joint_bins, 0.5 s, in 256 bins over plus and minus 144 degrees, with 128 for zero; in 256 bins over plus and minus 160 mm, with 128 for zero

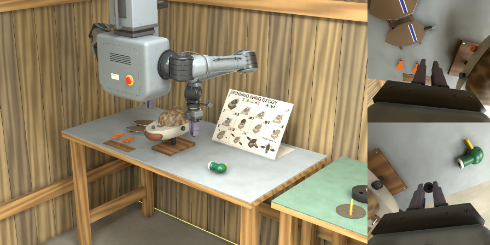R joints 88 22 -114 126 -70 -16 27, 296 -87 958, 1 0 -100, -26 -96 0, 23. L joints 103 59 -126 116 -65 -4 -37, 403 329 984, 0 1 -100, 0 -100 -1, 18. Torso joints 762. Base. Camera -1675 -1798 1941, 70 63 -34, 67 -75 -1

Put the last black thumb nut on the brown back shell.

133 109 131 123 129 136 134 1 128 128 128 128 128 128 128 49 128 128 128 128
